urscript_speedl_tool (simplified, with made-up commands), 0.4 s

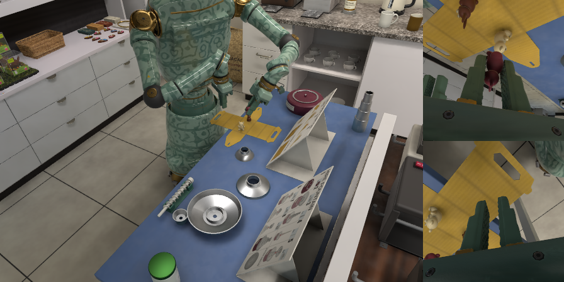R 8 738 1140, 4 100 5, -42 -3 91, 12. L 114 733 1072, -52 85 -7, 12 -1 -99, 19. Base. Camera 1486, -4 64 77, 100 6 0

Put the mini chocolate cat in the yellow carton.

right: speedl(in_tool([0.045, 0.061, 0.068, 0.05, 0.13, -1.16]), a=5)
right: rq_move(226)
left: speedl(in_tool([0.001, 0.001, 0.000, 0.00, 0.00, 0.00]), a=5)
left: rq_move(216)
set_base([0.000, 0.000, 0.000])
